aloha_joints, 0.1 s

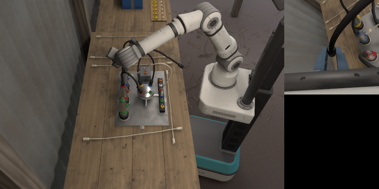R joints -42 29 78 130 -79 -29, 609 275 1204, 49 -56 -66, -83 -9 -54, 18. Torso joints 531. Base. Camera 228 1122 2057, 18 -61 -77, -96 -28 0
[-0.739, 0.514, 1.369, 2.276, -1.376, -0.506, 0.16, 0.531, 0.000, 0.000, 0.000]

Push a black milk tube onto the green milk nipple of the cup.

[-0.808, 0.613, 1.223, 2.351, -1.524, -0.641, 0.00, 0.531, 0.000, 0.000, 0.000]
